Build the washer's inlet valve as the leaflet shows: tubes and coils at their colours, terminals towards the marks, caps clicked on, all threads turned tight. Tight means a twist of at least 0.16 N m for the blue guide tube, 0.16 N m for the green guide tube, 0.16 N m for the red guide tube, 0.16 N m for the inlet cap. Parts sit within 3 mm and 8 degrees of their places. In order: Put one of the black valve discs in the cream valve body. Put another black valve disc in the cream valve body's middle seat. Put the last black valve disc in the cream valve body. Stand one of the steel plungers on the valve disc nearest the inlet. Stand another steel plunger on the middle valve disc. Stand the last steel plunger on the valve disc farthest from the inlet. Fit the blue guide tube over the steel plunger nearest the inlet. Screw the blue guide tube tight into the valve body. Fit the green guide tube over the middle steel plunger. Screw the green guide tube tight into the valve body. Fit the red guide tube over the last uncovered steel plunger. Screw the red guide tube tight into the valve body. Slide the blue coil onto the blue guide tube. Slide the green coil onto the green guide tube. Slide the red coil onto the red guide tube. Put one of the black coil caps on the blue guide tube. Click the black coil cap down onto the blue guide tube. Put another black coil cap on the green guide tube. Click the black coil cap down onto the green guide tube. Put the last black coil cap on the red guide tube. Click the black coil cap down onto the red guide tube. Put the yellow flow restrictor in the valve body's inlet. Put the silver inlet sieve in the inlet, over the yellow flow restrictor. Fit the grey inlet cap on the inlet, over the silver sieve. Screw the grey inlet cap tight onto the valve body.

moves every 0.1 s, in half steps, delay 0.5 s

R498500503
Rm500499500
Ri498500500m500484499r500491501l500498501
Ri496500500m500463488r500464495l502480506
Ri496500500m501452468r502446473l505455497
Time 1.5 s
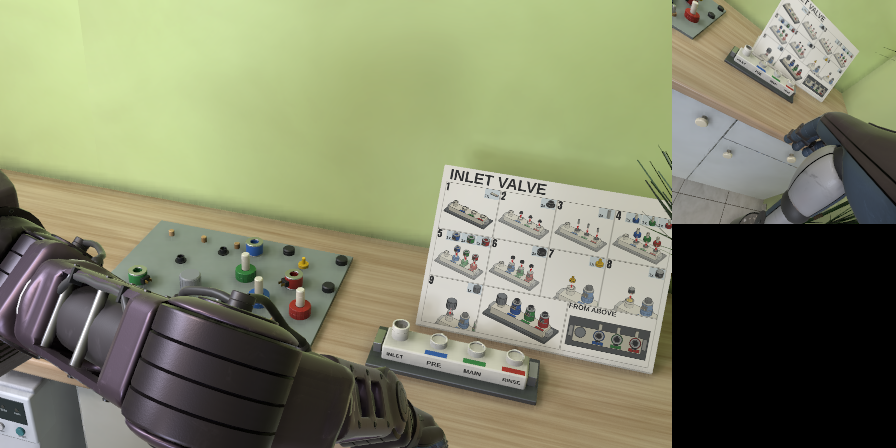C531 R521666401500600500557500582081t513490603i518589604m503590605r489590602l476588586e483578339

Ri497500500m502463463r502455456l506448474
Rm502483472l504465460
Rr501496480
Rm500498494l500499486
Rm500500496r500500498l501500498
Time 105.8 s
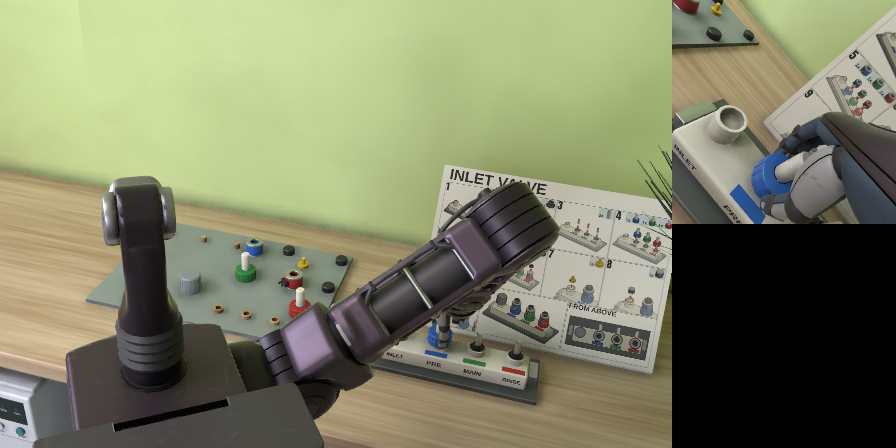C531 R551704509499600501517499599032t511516604i520561605m505561605r492533550l482533545e552611441

R496498502500616503500e468514575
R496498502499616502500e431488588
R495498504499616502500m500492498r499501499l500501500e417484588
R496498505500612503500e426498575
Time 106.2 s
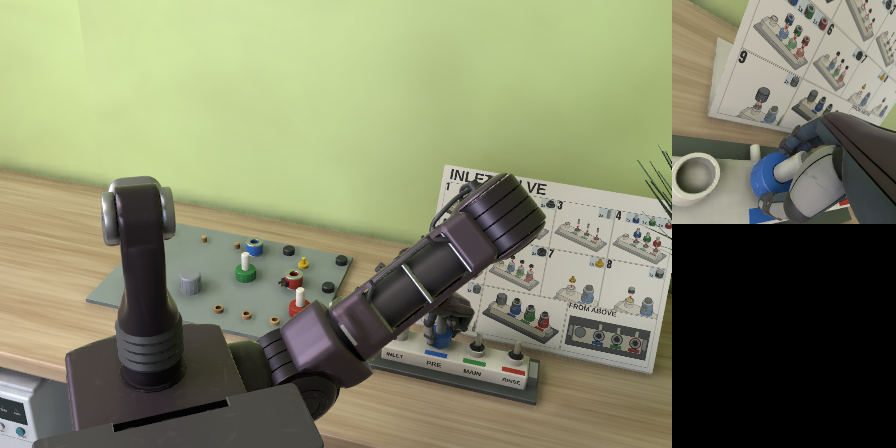C531 R552704509500600502584499554032t513516604i520561606m505560605r492533549l482533544e550612449

R496498505502600501500e446510557
R498498503502582501500e464516543
R498498503502550501500
R498498503502520501500
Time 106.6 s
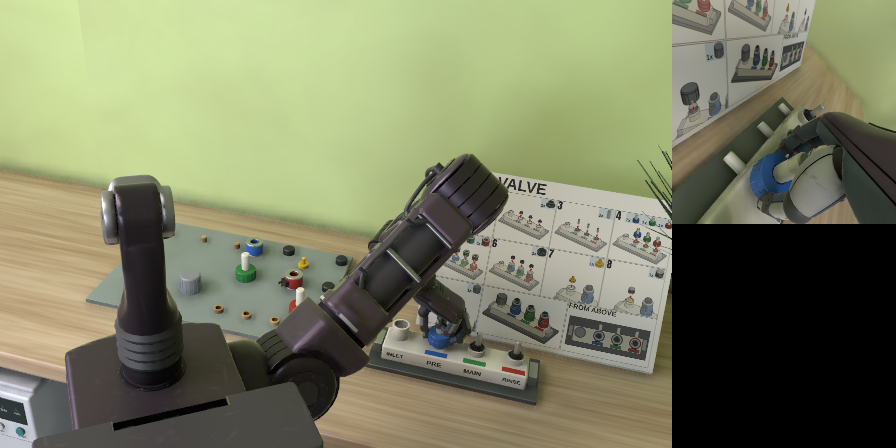C531 R551704508500600501597500474032t513516604i520561606m505560605r492534548l482534543e543614465

hold
hold
Rt502512498i499494499m500495499
R499498504502496501500t500499500i500499500m500499500
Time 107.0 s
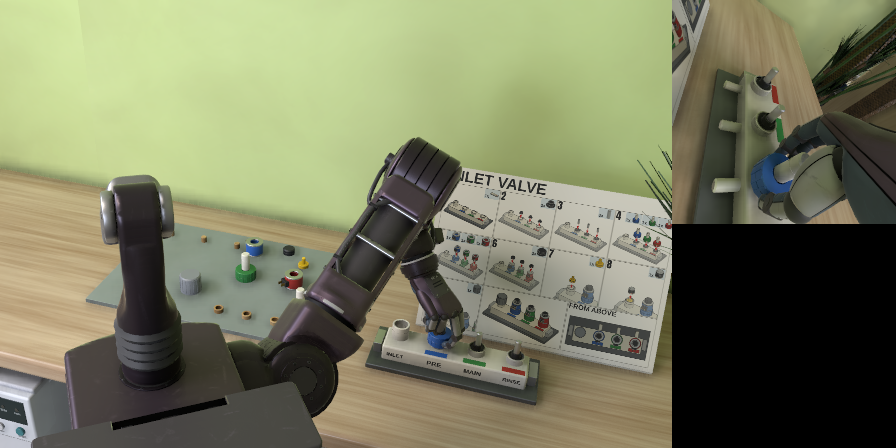C531 R551704509500600501560501420032t513516604i520561606m505560605r491535547l482535543e530614477

R499498504503470500500t500498500i500502500m500502500
R499498502501440498500t500496500i500504500m500504500
R499498502501416498500t501493500i500508500m500508500r500500501l500500501e508472471
R497500500501402498500t500494500m501508500r500499505l500500503e537480453
R498500499501396498500t500497500i500503500m501505500r500499504l500499503e560494437
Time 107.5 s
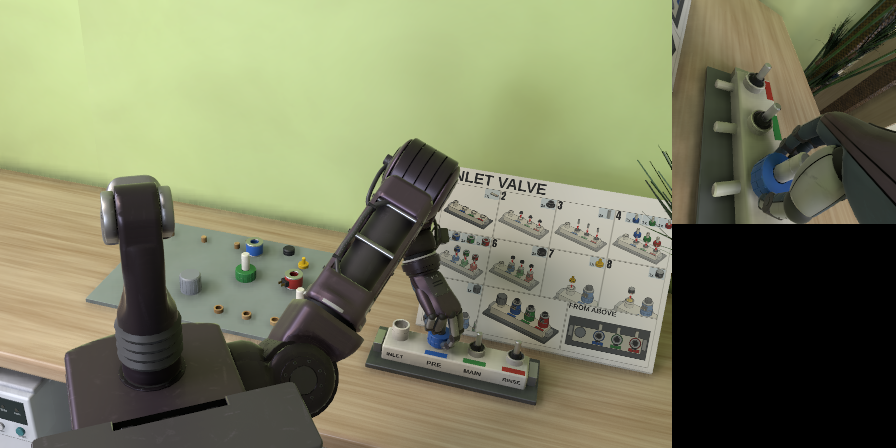C531 R551704509500600501557501418033t513516604i520562606m505561605r491535547l482535543e530615478

R498500499501394498500m500501500l501498505
R497498500501394498500r500500502l500499503
R496498499502394497500m500499500
R496498499502394497500r500500502l500500501
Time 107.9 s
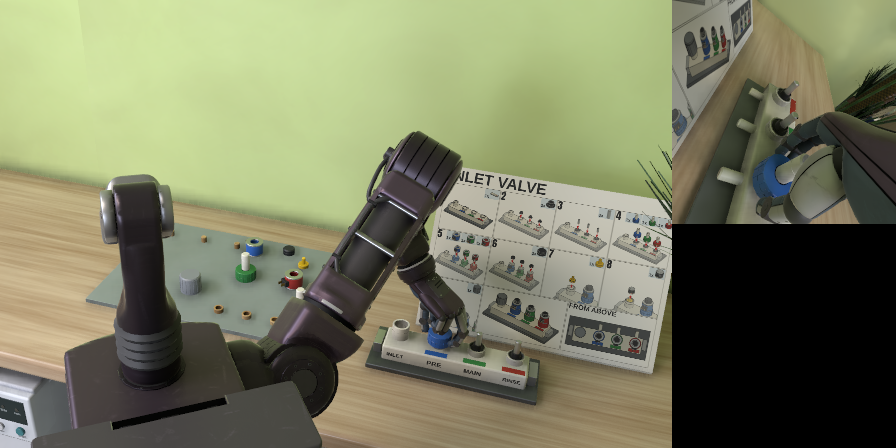C531 R551704509500600501587501451044t513511605i520568606m505567606r491535548l482535543e530611475

R498500499500396497500r500500502
R500500500500396497500
R500498500501396498500r500500502l500500501
R498498499501394498500
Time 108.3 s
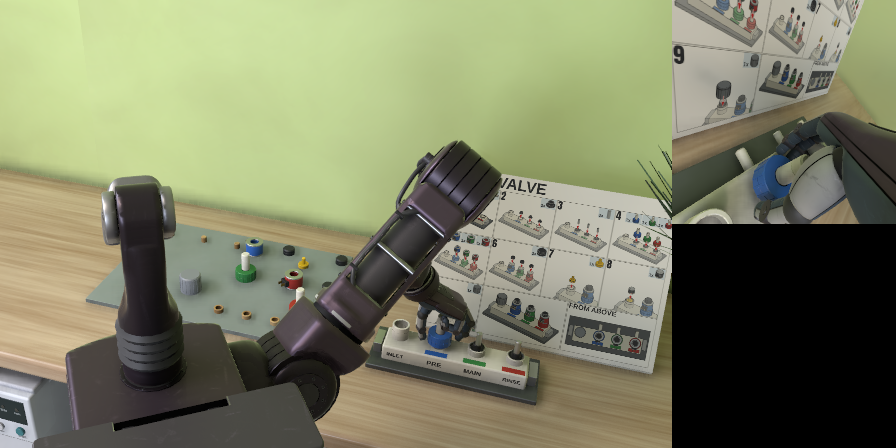C531 R551704509499600502597500526048t513509605i520570606m505570606r491534552l482533548e539608463

R498498499501396498500
R498498499501394498500
R500500500501396498500
R500500500501394498500l501499500e530548502
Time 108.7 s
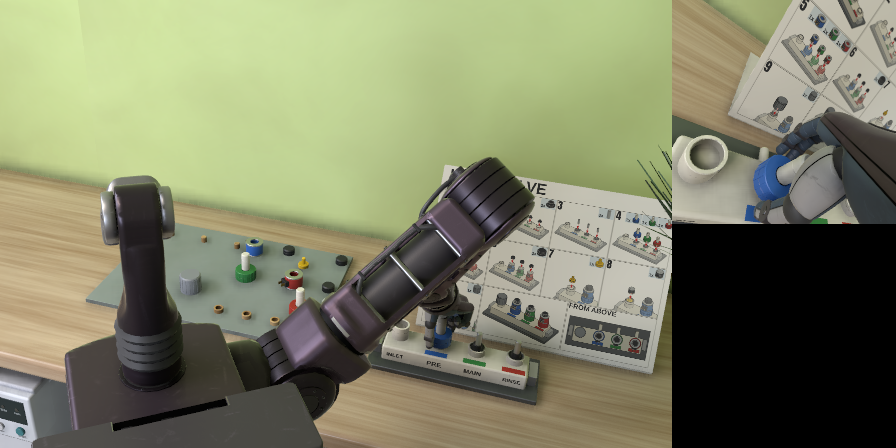C531 R551704509499600501553499585048t513509605i520569606m505569606r491534554l482533549e546607450

R497500500500396497500
R497498500500396497500
R496500499500396497500
R496500499498394499500
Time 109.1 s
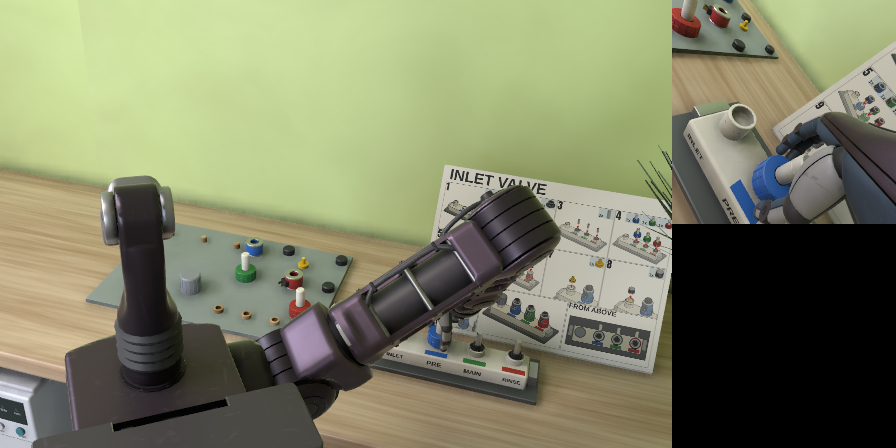C531 R551704509499600502480498598048t513509605i520569606m505569606r491534555l481533550e553612441

R496500499498400499500
R498500499498418499500
R498498499500442500500
R497498498500454500500e489514536
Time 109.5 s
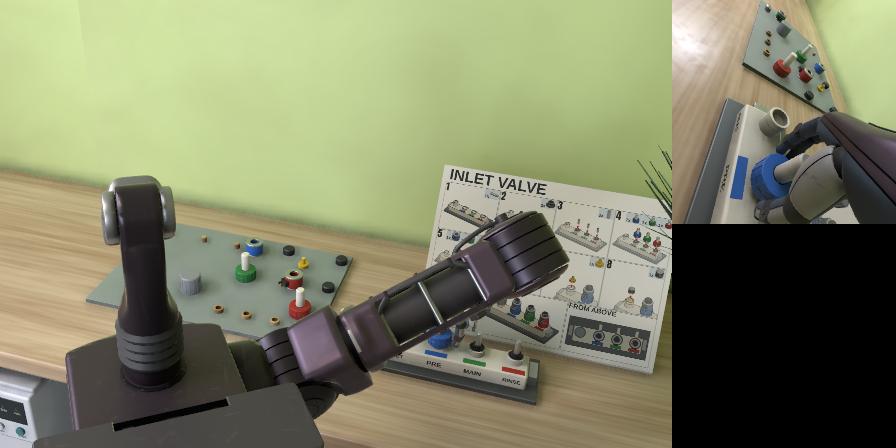C531 R551704509500600502418499557048t513509605i520569606m505569606r491534555l482533550e558621444

R496498499500470500500e484496533
hold
hold
hold
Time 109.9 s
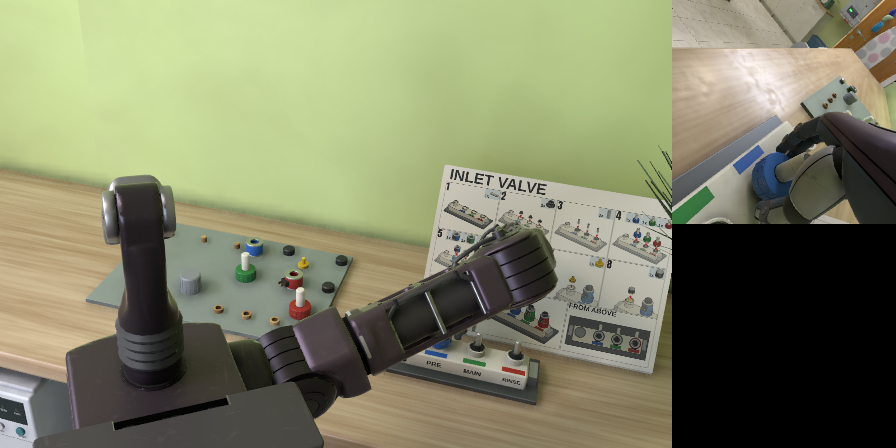C531 R551704509500600502400500496048t513509605i520569606m505569606r491534555l482533550e559633453

hold
hold
R497500498t500505500i500496500m500495500
hold
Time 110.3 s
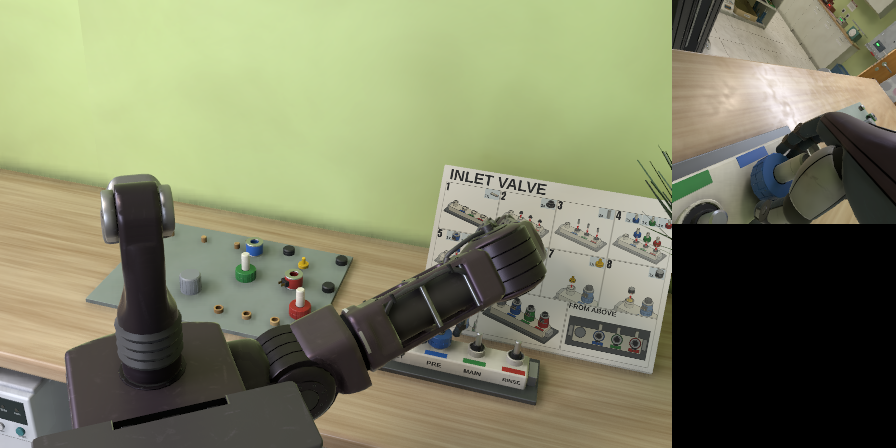C531 R551704509499600502402500478048t513509605i520569606m505569606r491534555l482533550e557634458

Rt500505500m500494500
Rt500504500i500494500m500494500
Rt500504500i500494500m500494500
R498500499500506500500t500501500i500493500m500497500
R498500499500534500500t500503499i500496499m500497499
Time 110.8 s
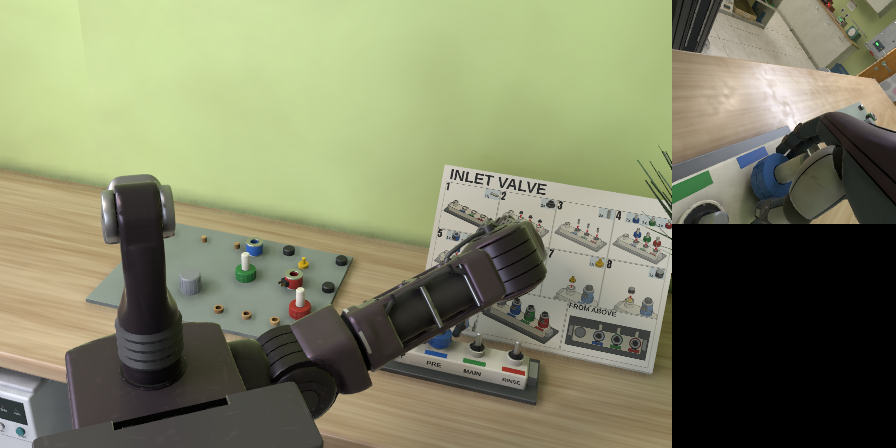C531 R551704509499600502402499478044t513511605i520568606m505567606r491534555l482533550e557634458

R498500499500564500500t501512497i499493498m500494497r500500499l500501499
R500498497500592500500t502521495i499490497m500490496r500500497l500500498
R498498499499608502500t503524494i499489497m499489496l501500498
R498496499500616503500i499488498l501500498
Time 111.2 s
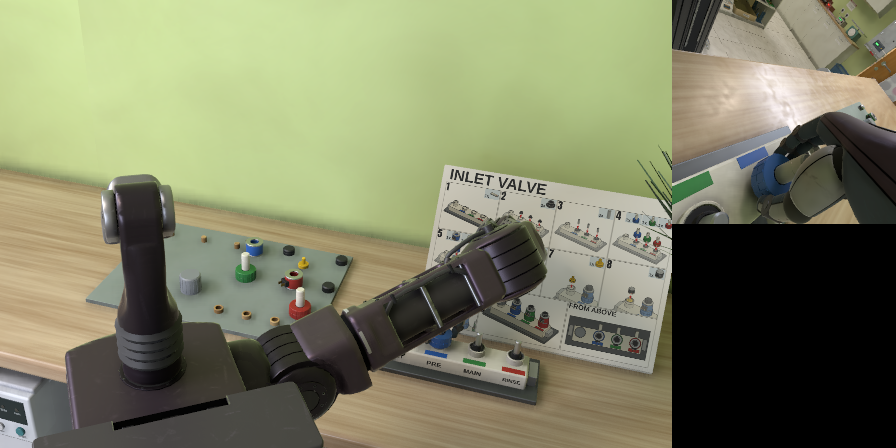C531 R551704509499600502402499479035t513514605i520563606m505562606r491534555l482533550e557634458

R498496499500616503500t505523495r500500498l501500498
R498496499500616503500r500500498
R498498499499616502500i498488497r500500498l500500498
R497498498499616502500
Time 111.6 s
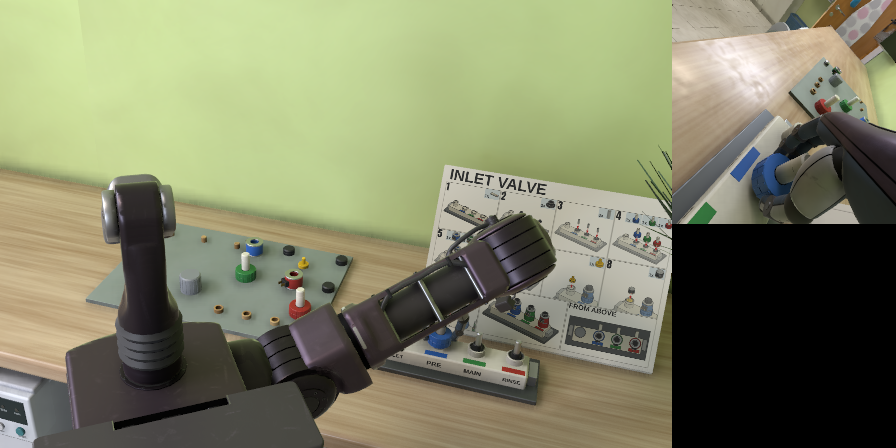C531 R551705509500600502404499528032t511516604i520561605m506561605r492534553l482533548e557627453

R496498499500616503500r500500498l500500498
R496498499500616503500
R496498499499616502500e488498531
R494498501499614502500t504522494r500501498l500501499
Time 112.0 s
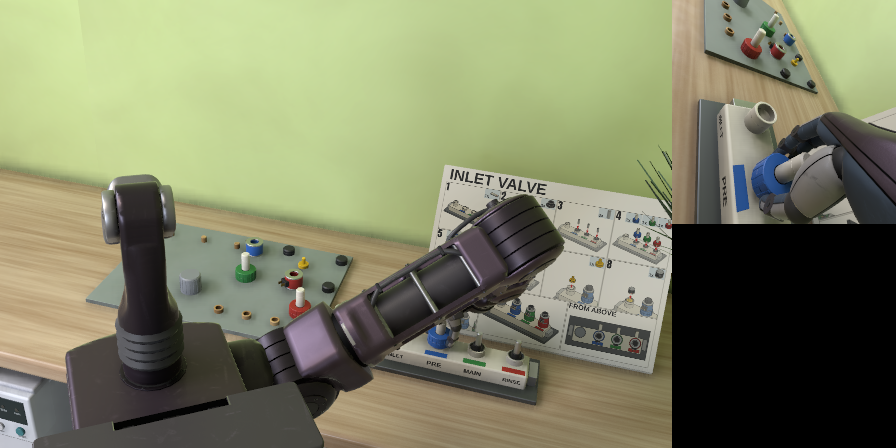C531 R551705509499600502456498590032t512516604i521561606m505560605r492534551l483533546e555616443

R494498501500616500500e488514561
R496498502500614500500
R496498502499614502500e485526568
R497498500500616503500e457504580
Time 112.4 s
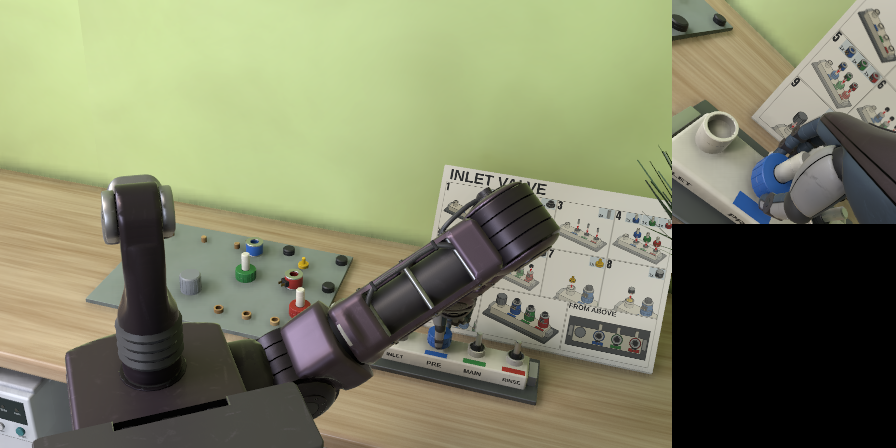C531 R552705509499600502537499593032t512516604i520561606m504560605r492533549l482533544e552611441

R497498500500618503500e431488588
R496498502499616502500e426492582
R496498502499612502500e434504571
R496498502502600501500e446510557
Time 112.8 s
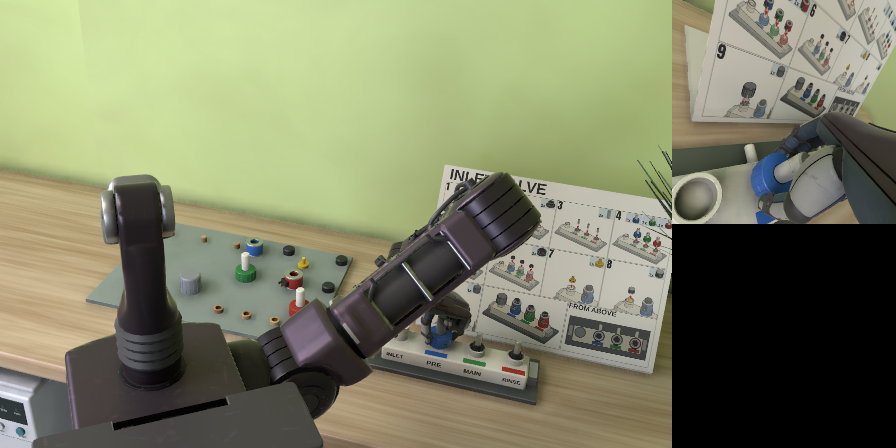C531 R552705509500600502593500536032t513516604i520561606m504560605r492534548l482534543e550613452

R498498503502584501500e461514543
R498498503502548501500
R498498503502518501500
hold
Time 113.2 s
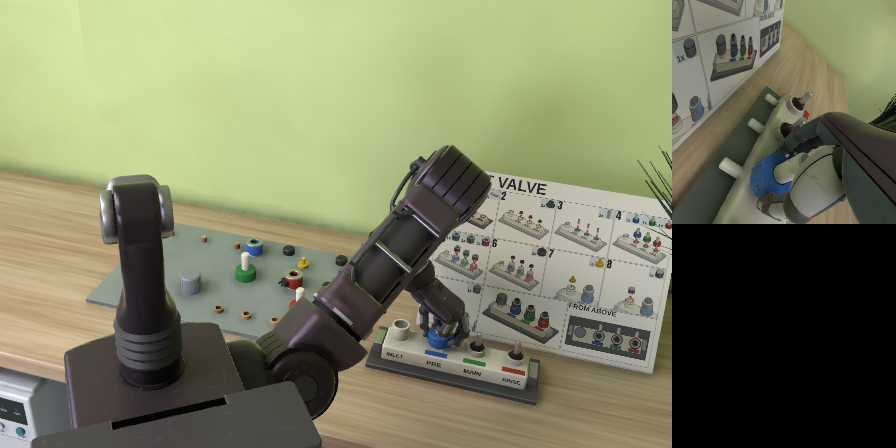C531 R551705508500600501589501455032t513515604i520561606m504559605r492534548l482534543e538613469

hold
R498498503500500500500t501512498i499494499m501495499r500501500
R499498502500496500500t500499500i500499500m500499500r500500499
R499498502503470500500t500498500i500502500m500502500r500499500
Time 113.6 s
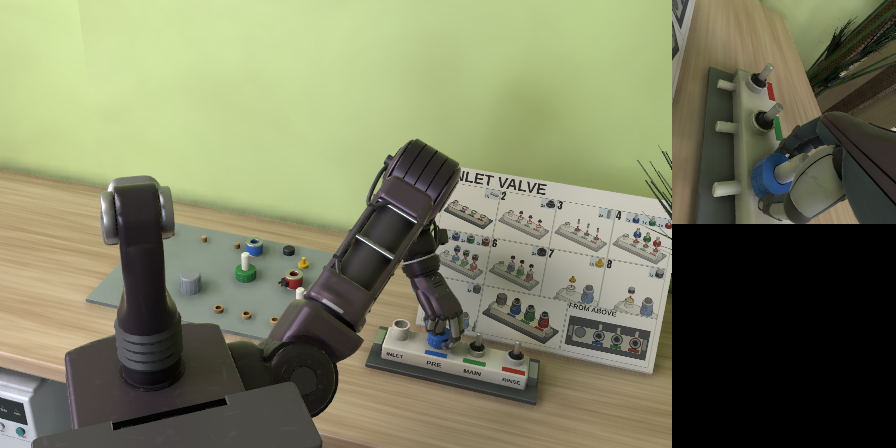C531 R551705509500600501558501418032t513516604i520561606m504560605r492534548l482534543e530615478

R499498502503442500500t500496500i500504500m499504500r500499500
R499498502501416498500t500493500i500508500m500508500r500500502l500500501e510474473
R497498500500402497500t500494500m501508500r500500503l501498502e536482454
R497500498500396497500t500497500r500501504l500499504e555490441
R498500499501394498500i500501500m501502500r500500505e553492437
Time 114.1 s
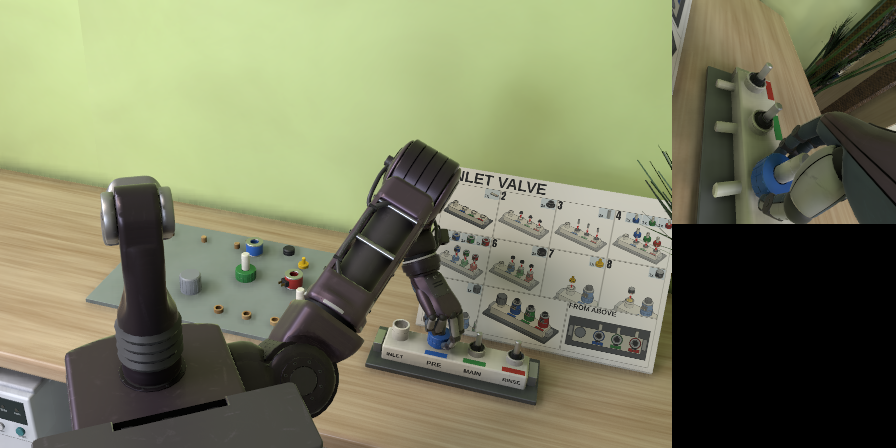C531 R551705509500600501558501418033t512515604i520562606m505561605r492535548l482534543e530615478

R497498500501394498500t500501500r500499503l500500502
R497498500501396498500m500499500r500499503l500500501
R497498500502394497500l500500501
R498498499502394497500l500500502
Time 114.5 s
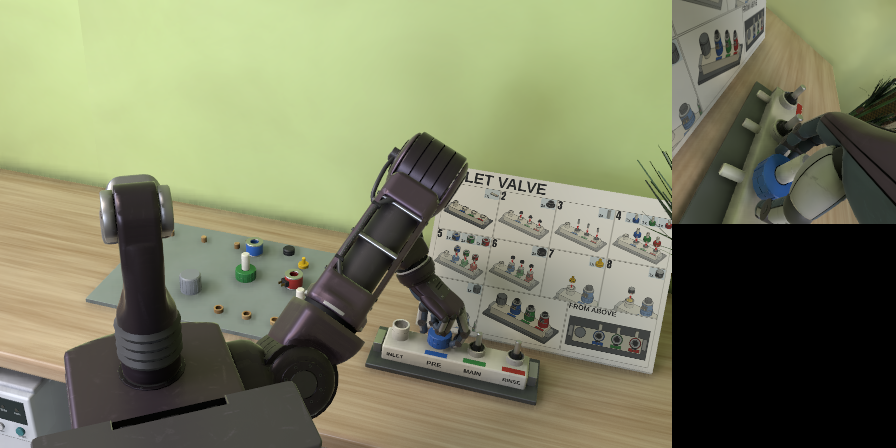C531 R551704509500600501592501460047t512509605i520569606m504568605r492534549l482534544e533611472

R500498497501396498500r500501501e529500440
R498498499500396497500
R500498500501396496500
R500500500501396498500l500500501
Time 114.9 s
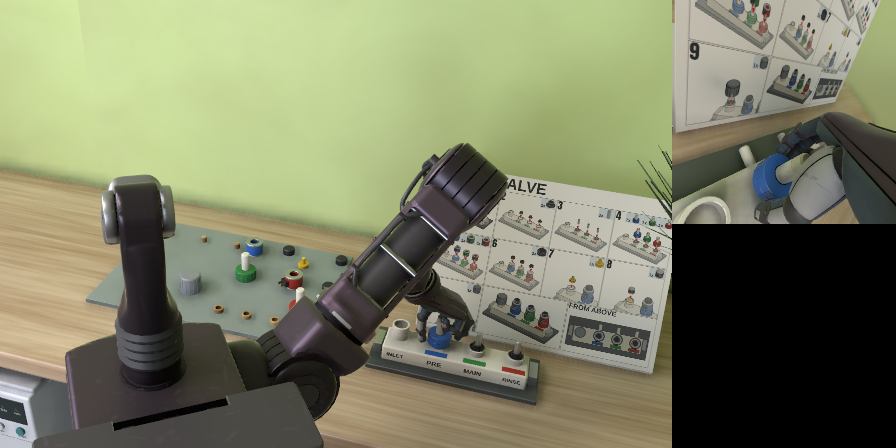C531 R551705509499600501594500534048t512509604i520570606m505570605r492533554l482533548e542608459

R498500499501396498500
R498500499501394498500
R497498500501394498500
R497498500500396497500
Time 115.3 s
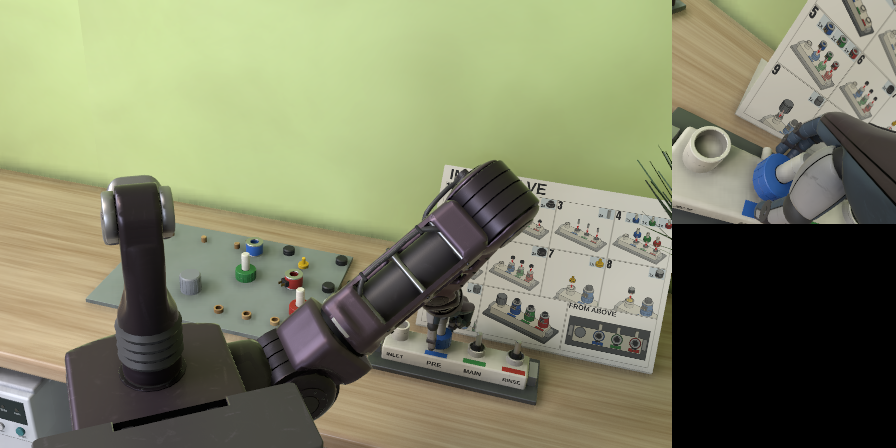C531 R551704509499600501544499590048t512509604i520570606m505569605r492534555l482533549e548608447

R497500500500396497500e522558531
R497500500498396499500
R497500500498396499500
R496498499498400499500
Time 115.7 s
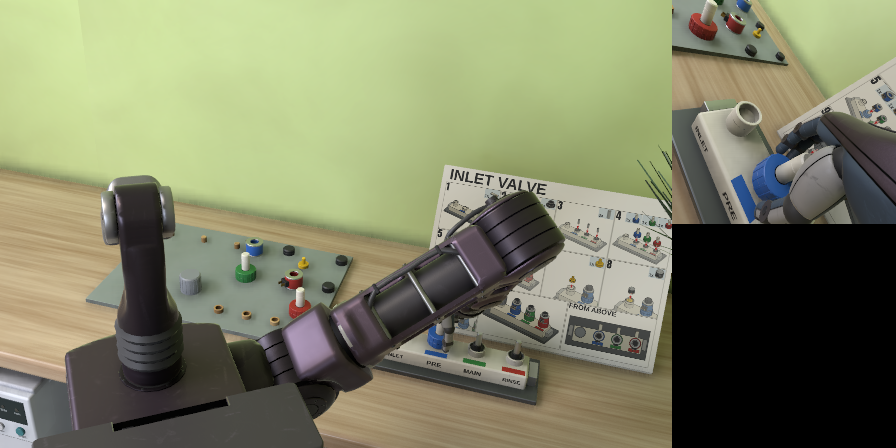C531 R551705509500600502470498595048t512509604i520570606m505569605r492534555l482533550e555614440

R496500499498420499500
R497500498498442499500
R498498499498454499500e487514538
R496498499500468500500e483494534
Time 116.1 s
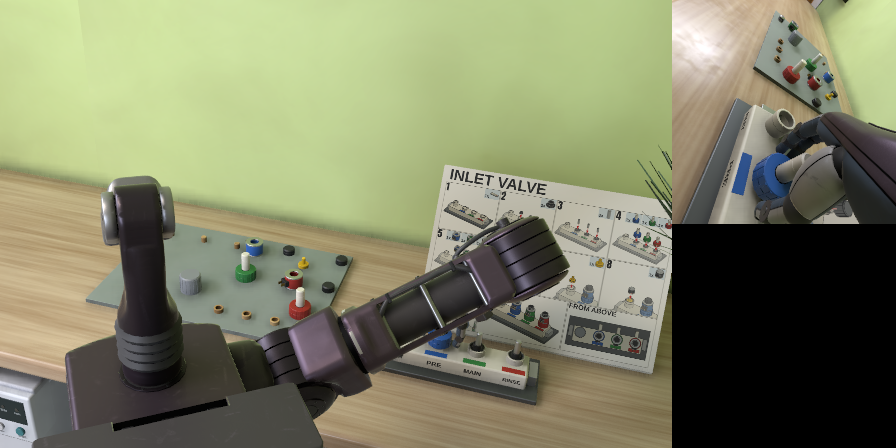C531 R551705509500600503413499549048t512509604i520570606m505569605r492534555l482533550e559625445

hold
hold
hold
hold
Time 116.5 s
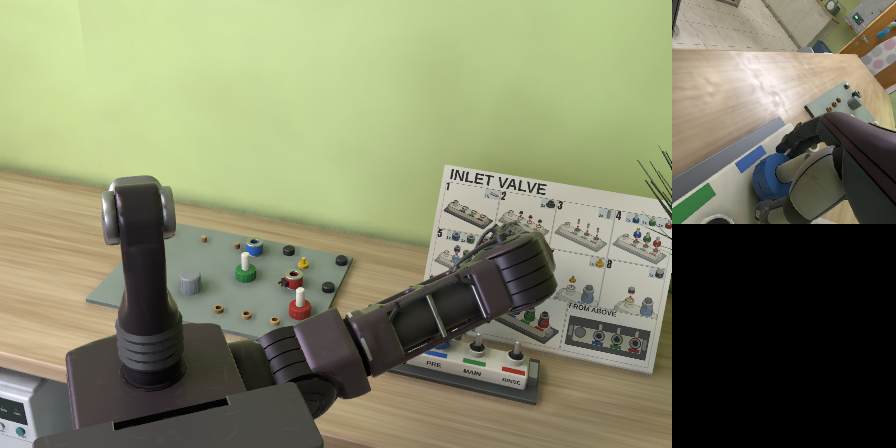C531 R551705509500600502400500492048t512509604i520570606m505569605r492534555l482533550e560635454

hold
Rt500505500i500496500m500495500
R500498500e495496506
Rt500505500m500495500e493494510
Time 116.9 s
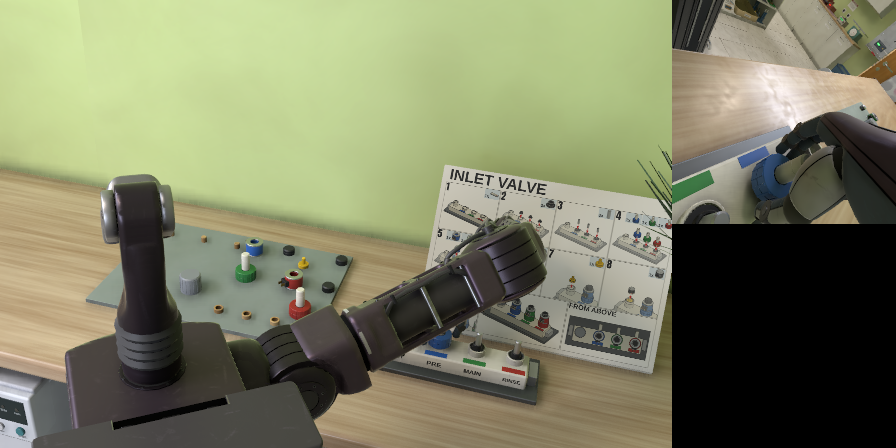C531 R551705509499600502402500478048t512509604i520570606m505569605r492534555l482533550e558634458

Rt500504500i500494500m500495500
R496500499500502500500t500504500i500494500m500495500
R497500498500508500500t500504500i500493500m500497500
R498500499500532500500i499497499m500498499
R498498499500564500500t501513498i499493498m500495498r500500498l501500498
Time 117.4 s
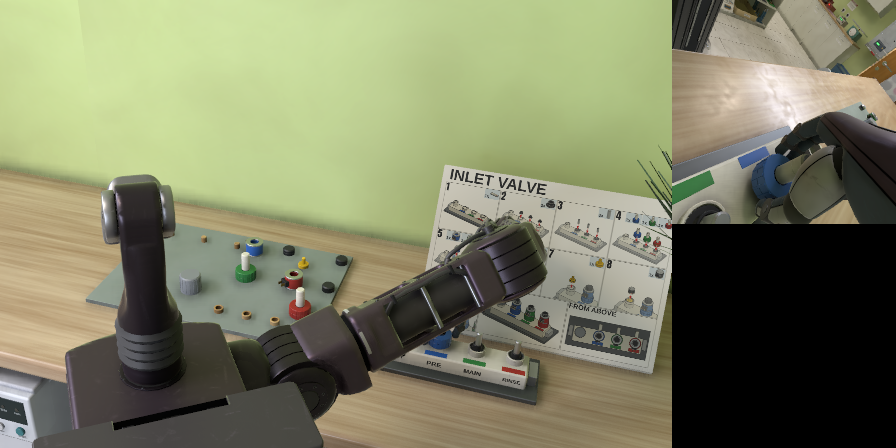C531 R551704509499600502402500478042t512512605i520567606m505566605r492534555l482533550e557634459

R498498499500590500500t503521495i498490497m500491497
R498498499500606503500t504523494i498489498m500490497r500500497
R498498499500614503500t504524494i498487498m500489497l501500498
R498498499500616503500i499487497r499500498
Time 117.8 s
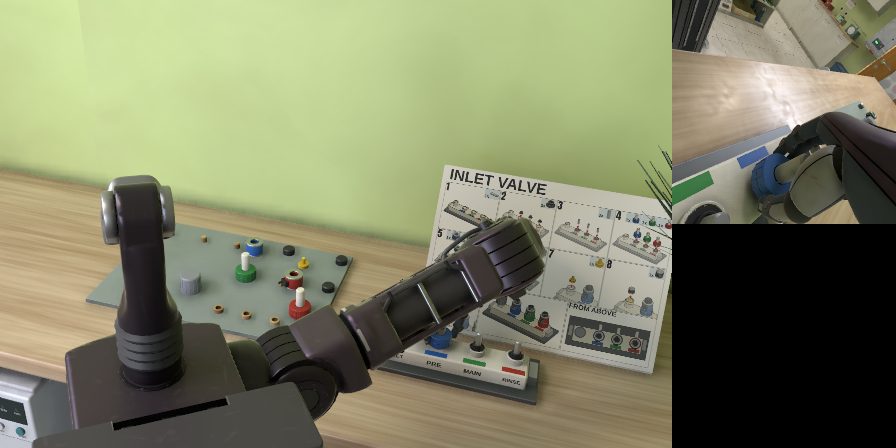C531 R551705509499600502402500480035t512515605i521562606m505562606r492534555l482533550e557633459

R496498499500616503500r499500498l500500498
R496498499500614503500i498487497r500500498l500500498
R497498500499614502500
R497498500499614502500t506523493r500500498l500500498
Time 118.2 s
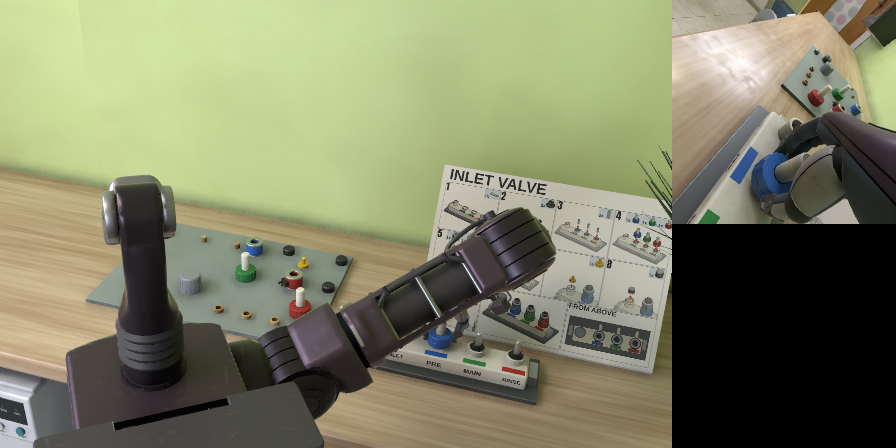C531 R551705509500600502408499538032t511516604i520562605m505561605r492534553l483533548e557623451

R496498502500614503500
R496498502500616503500
R496498502499616502500m499490497r500501498l500501499
R495498504500614500500
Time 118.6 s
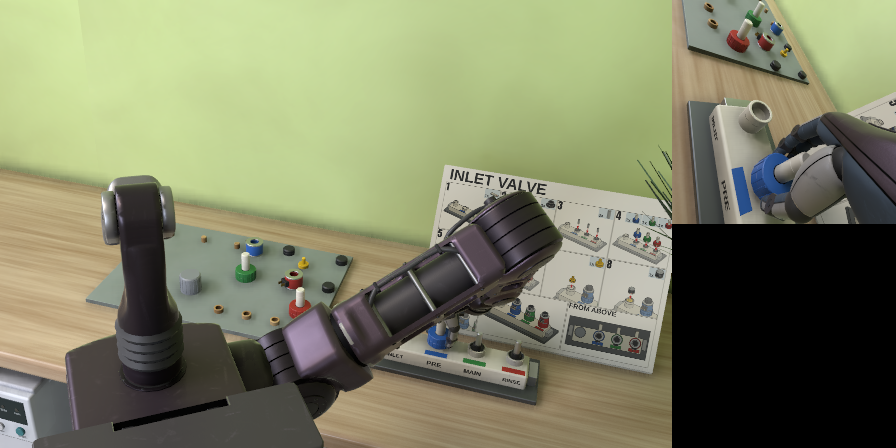C531 R551705509499600502466498594032t510517605i521561606m506561605r492534551l482533546e554613442

R495498504500614500500e495530565
R496498502499614502500e474514577
R496498502499614502500e441488591
R498498503500614503500e419476594
